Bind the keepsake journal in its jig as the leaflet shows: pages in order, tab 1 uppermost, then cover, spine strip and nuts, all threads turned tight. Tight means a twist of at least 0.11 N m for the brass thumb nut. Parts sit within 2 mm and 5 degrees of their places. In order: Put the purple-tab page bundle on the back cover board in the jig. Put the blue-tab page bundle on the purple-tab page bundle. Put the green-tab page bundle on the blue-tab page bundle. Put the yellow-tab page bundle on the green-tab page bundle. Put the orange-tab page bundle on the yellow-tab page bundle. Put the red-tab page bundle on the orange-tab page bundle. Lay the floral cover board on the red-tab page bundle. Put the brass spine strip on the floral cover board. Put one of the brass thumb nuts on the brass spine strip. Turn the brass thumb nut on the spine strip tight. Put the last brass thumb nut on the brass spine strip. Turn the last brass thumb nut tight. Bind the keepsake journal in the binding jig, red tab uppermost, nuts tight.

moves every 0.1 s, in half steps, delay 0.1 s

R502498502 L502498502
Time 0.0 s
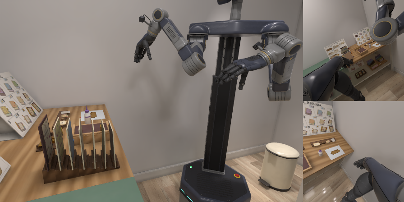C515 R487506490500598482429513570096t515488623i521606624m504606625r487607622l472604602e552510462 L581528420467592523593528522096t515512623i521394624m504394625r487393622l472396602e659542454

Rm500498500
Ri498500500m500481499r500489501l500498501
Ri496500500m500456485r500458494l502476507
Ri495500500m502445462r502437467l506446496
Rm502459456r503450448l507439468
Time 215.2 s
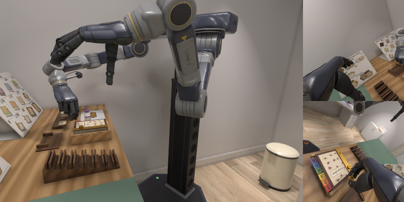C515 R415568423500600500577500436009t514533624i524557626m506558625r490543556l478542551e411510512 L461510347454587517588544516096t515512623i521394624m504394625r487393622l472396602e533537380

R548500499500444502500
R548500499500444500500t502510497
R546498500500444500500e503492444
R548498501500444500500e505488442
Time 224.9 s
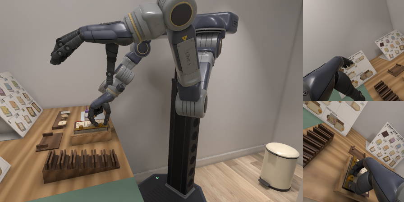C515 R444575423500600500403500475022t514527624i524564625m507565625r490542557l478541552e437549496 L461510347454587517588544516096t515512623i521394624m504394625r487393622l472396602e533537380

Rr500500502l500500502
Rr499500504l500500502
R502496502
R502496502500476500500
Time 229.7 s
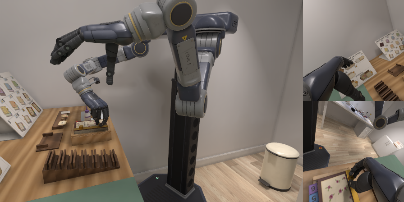C515 R444574423500600501585501448009t514534624i524558625m506557625r490541558l479540552e412517507 L461510347453587517588544516096t515512623i521394624m504394625r487393622l472396602e533537380

R500498504498592500500
R502500504500586500500i498491497r500501499l500501499e518526546
R504500504500584500500e538570534
R502498504500586500500
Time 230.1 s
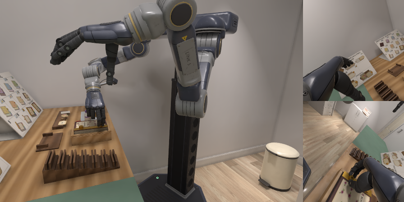C515 R444574423500600501532501405009t514534624i524558625m506558625r490542556l478541551e415519521 L461510346454587517588544516096t515512623i521394624m504394625r487393622l472396602e533537380

R502500504500592502500r499502499e546580496
R502500502500600502500
R502498502500606502500
R500498502500608502500e551570419
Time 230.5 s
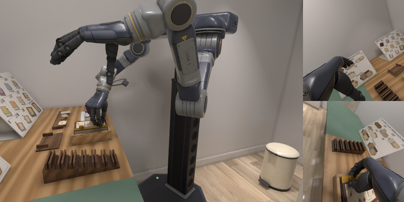C515 R444574423501600500462501408009t515534624i524558625m506558625r490543556l478542551e425537522 L461510347454587517588544516096t515512623i521394624m504394625r487393622l472396602e533537380

R500500500500610502500
R502500502502610502500e547540388
R502498504502590502500
R502498504502548502500
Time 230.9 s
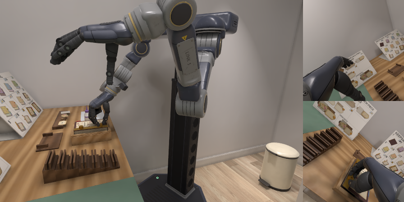C515 R444574423501600500407501463009t515533624i524557625m506557625r489543555l478542551e436550502 L461510346454587517588544516096t515512623i521394624m504394625r487393622l472396602e533537380

hold
R502498504
hold
hold
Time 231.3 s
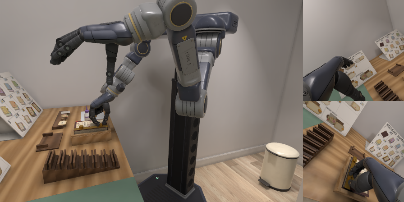C515 R444574423500600500403500475009t515533624i524557625m506557625r489543555l478542551e439551496 L461510347454587517588544516096t515512623i521394624m504394625r487393622l472396602e533537380

Rt501509497i499495498m500496498
Rt500501500i500499500m500499500
Rt500499500i500501500m500501500
Rt500498500i500503500m500503500
Rt500497500i500504500m500504500
Rt500494500i500507500m500507500r500499502l500499501
Rt500496500i499506500r500498504l500499504
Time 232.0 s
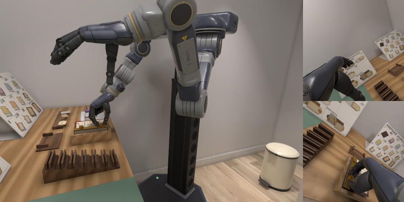C515 R444574423500600500403500475014t514531624i524560626m507560625r489543555l478542551e439551496 L461510347454587517588544516096t515512623i521394624m504394625r487393622l472396602e533537380

Rr501496505l501498506
Rt501500500r500499506l501500504
Rr500500504l500500502
R500500502500478500500r500501503l500500502
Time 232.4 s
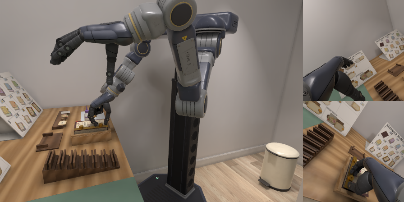C515 R444574423500600500403500475024t515527624i524566626m507566625r490540561l478540556e439551496 L461510347454587517588544516096t515512623i521394624m504394625r487393622l472396602e533537380

R500500500500436500500r500500502e471486564
R500498502500404500500r500500502e455470596
R500498504500392500500r500500502l501500501
R500498504500390500500e447438595
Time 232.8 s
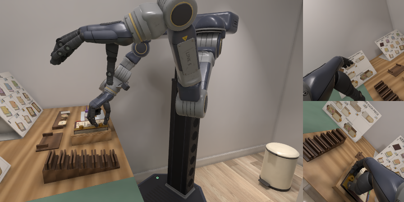C515 R444574423500600501422500438024t515527624i524567626m507566626r490541565l478540558e434548507 L461510346453587517588544516096t515512623i521394624m504394625r487393622l472396602e533537380

R502498502498390500500l500500501
R500498502498394498500l500499501
R500498502500404498500
R498496500498414500500
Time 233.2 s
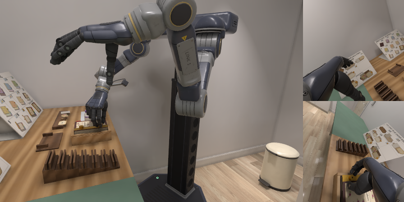C515 R445575424500600501492501400024t515527624i523567626m507566626r490541566l478540559e422532523 L461510347453587517588544516096t515512623i521394624m504394625r487393622l472396602e533537380

R500496500498416500500
R500496500500416498500
R500498498500412498500
R502498498498404500500
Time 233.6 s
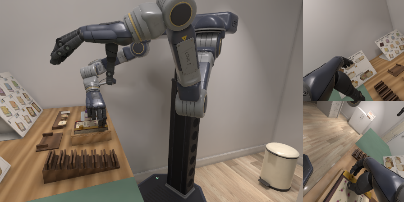C515 R444574424499600501554501416024t515527624i523567626m507566626r490541566l478539559e415520520 L461510347454587517588544516096t515512623i521394624m504394625r487393622l472396602e533537380

R502498500498394500500
R504498500500390500500e493478392
R504498500500390500500
R502500500500390502500
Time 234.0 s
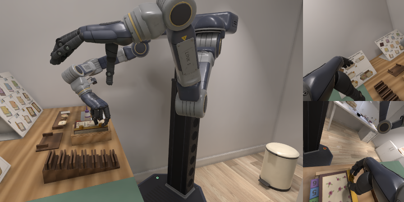C515 R444574424500600500597500477024t515527624i523567626m507566626r490541566l478539559e413518502 L461510347454587517588544516096t515512623i521394624m504394625r487393622l472396602e533537380

R502500500500390502500e519468388
R502500500500390502500
R502500502502404502500
R502498502502446502500
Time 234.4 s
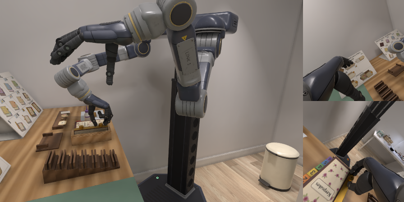C515 R444574423501600499582500557024t515527624i523567626m507566626r490541566l478539559e416512479 L461510346454587517588544516096t515512623i521394624m504394625r487393622l472396602e533537380

Re506490482
R500500504500498500500
hold
hold
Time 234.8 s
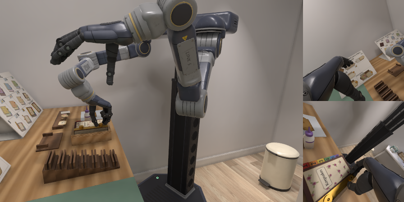C515 R444574423500600500567499575024t515527624i523567626m507566626r490541566l478539559e419510473 L461510346454587517588544516096t515512623i521394624m504394625r487393622l472396602e533537380

hold
Rt500502500i500498500m500498500
Rt500505500i500494500m500494500
Rt500505500
Rt500505500i500494500m500494500
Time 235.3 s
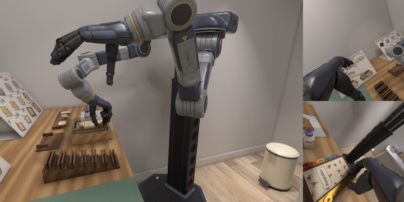C515 R444574423501600501566499575020t515529624i524564626m507564626r490541566l478539559e419510473 L461510346454587517588544516096t515512623i521394624m504394625r487393622l472396602e533537380

Rt500505500i500494500m500494500
Rt500499500i500494500m500494500
Rt500502499i500498499m500498499
Rt501510497i499496498m499497497r500500499l501500499
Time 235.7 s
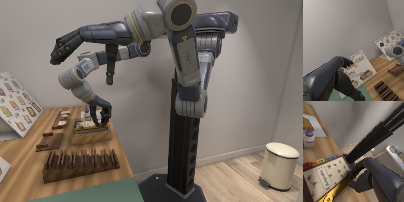C515 R444574423501600501566499575012t515532625i524559626m507558626r490541566l478539559e419510473 L461510346454587517588544516096t515512623i521394624m504394625r487393622l472396602e533537380

Rt501518494i499494497m499495496r500500497l501500497
Rt502520493i498492497m499493496
Rt502518494r500500497l501500497
R502498502500532502500m500492497r500500497l501501498
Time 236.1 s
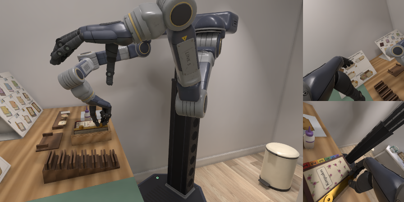C515 R444574423500600500566499575009t515533624i524558625m506557625r490541564l479539557e419510473 L461510346454587517588544516096t515512623i521394624m504394625r487393622l472396602e533537380

R500498502500578502500t502516495l501501498e479520558
R500498504498604500500r500500497l500500498
R498498504498610498500e477528602
R498498504498610498500r500501497l500500498
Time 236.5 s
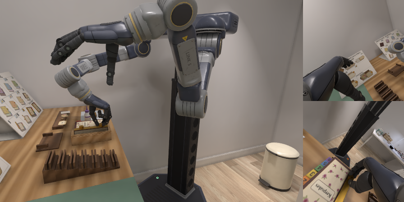C515 R444574423499600500593500536009t515533624i524558625m506557625r490540561l479540554e415514485 L461510346453587517588544516096t515512623i521394624m504394625r487393622l472396602e533538380

R498498504500610500500e493524608
R500498502500610500500
R500498502498610500500i498491497r499501498l500501499e507514598
R500498504498606500500
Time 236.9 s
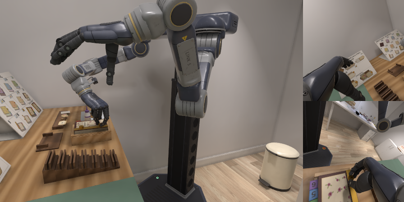C515 R444574423500600501589501455009t515534624i524558625m506558625r490541558l479540552e413519508 L461510347453587517588544516096t515512623i521394624m504394625r487393622l472396602e533537380

R500498504498596500500e519522566
R502500504498590500500r500501499l500501499e541564548
R502500504500592500500e550578531
R502498502500594500500
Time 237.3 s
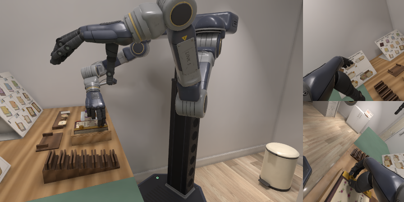C515 R444575423500600500535500406009t515534624i523559626m506558625r490542556l478541551e419526523 L461510346454587517588544516096t515512623i521394624m504394625r487393622l472396602e533537380

R502500502500598500500
R502500502500606502500
R500498502500610502500
R500498500500610502500e553560409
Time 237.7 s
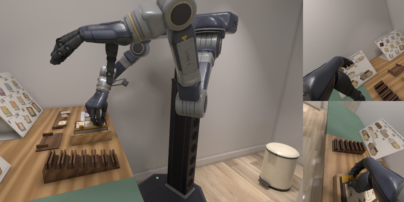C515 R444574423501600500462501407009t515534624i523559626m506558625r490543556l478542551e430542520 L461510347454587517588544516096t515512623i521394624m504394625r487393622l472396602e533537380

R500500500502610500500
R502500502502606500500e539524392
R502498504500570502500
R502498504
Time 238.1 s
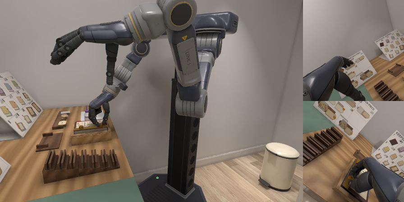C515 R444574423501600500407501464009t515533624i523558626m506557625r490543556l478542551e441553500 L461510346454587517588544516096t515512623i521394624m504394625r487393622l472396602e533537380

R502498504502506502500
hold
hold
hold
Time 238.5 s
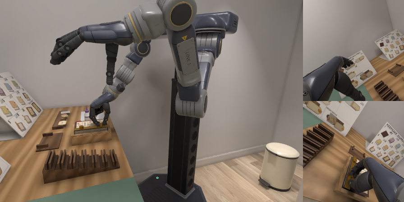C515 R444574423500600500403500476009t515533624i523558626m506557625r490543556l478542551e442553496 L461510347454587517588544516096t515512623i521394624m504394625r487393622l472396602e533537380

hold
R500498502
R498498502
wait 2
Rt501513496i499493497m499494497
Rt500505499i500497499m500498499
Rt500499500i500501500m500501500
Rt500498500i500502500m500502500
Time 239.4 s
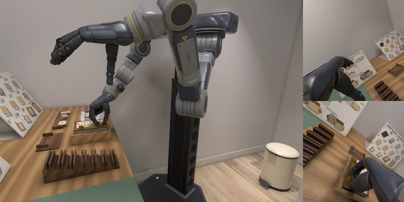C515 R444574423500600500403500475010t515532625i524558625m506557625r490543556l478542551e442553496 L461510346454587517588544516096t515512623i521394624m504394625r487393622l472396602e533537380

Rt500497500i499503500m500503500
Rt500497500i499504500m500504500
Rt500495500i500506500m500507500r500498503l500499501
Rt500498500m500506500r500498506l501498505
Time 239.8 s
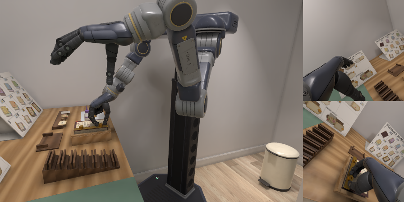C515 R444574423500600500403500476017t515529625i523562626m506560625r490543556l478542551e442553496 L461510347454587517588544516096t515512623i521394624m504394625r487393622l472396602e533537380

Rr500498506l500499504
Rr500500503l500499503
R502500502500494500500r500500502l500500502
R500500502500458500500r500500502
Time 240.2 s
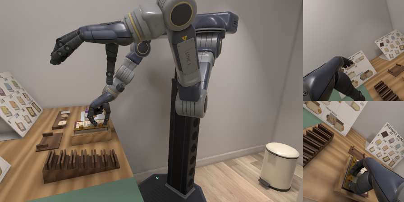C515 R444574423500600500403500475024t515527625i523566626m506566625r490540562l478540555e442553496 L461510346454587517588544516096t515512623i521394624m504394625r487393622l472396602e533537380

R500498502500416500500l501500502e471486584
R500498504500394500500r500500502
R500498504500390500500r500500502l500500502e451454597
R502498502500390500500r500500502l500500502
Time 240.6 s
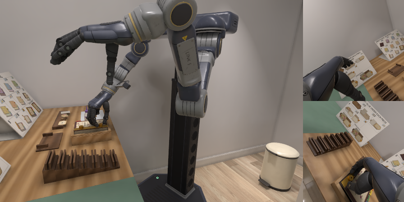C515 R444574423500600501436501423024t515527625i524566626m506566625r490540564l479540557e437550511 L461510347453587517588544516096t515512623i521394624m504394625r487393622l472396602e533537380

R502498502500390500500
R502498502498396498500
R500498502498406498500
R500498500498410498500
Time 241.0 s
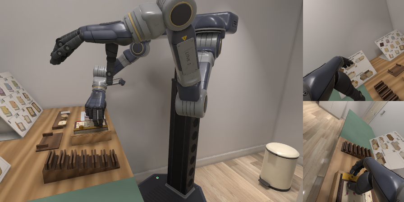C515 R444575424499600501511501401024t515527625i524566626m506566625r490540566l478539559e424534524 L461510347454587517588544516096t515512623i521394624m504394625r487393622l472396602e533537380

R500496498500410498500
R500496498500406500500
R502496498498400500500
R504498498500394498500
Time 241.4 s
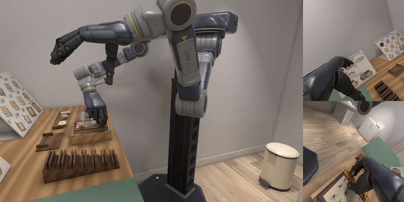C515 R444574424499600501565501424024t515527625i524566626m506566625r490540566l478540559e417524517 L461510347454587517588544516096t515512623i521394624m504394625r487393622l472396602e533537380

R504498500500390500500e487470394
R504498500500390500500
R502500500500390500500
R502500500500390500500e515466390
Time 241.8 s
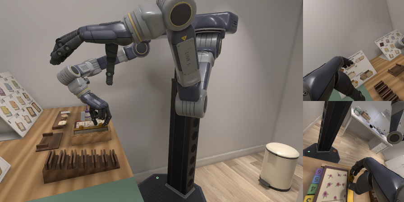C515 R444574423500600500600500496024t515527625i524566626m506566625r490540566l478539559e414519496 L461510347454587517588544516096t515512623i521394624m504394625r487393622l472396602e533537380

R502500502500390502500
R502498502500400502500e525468414
R502498502500440502500
hold
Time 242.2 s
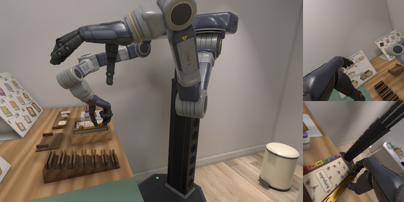C515 R444574423501600500569500573024t515527625i524566626m506566625r490540566l478540559e418512476 L461510346454587517588544516096t515512623i521394624m504394625r487393622l472396602e533537380

hold
R500500502
hold
hold
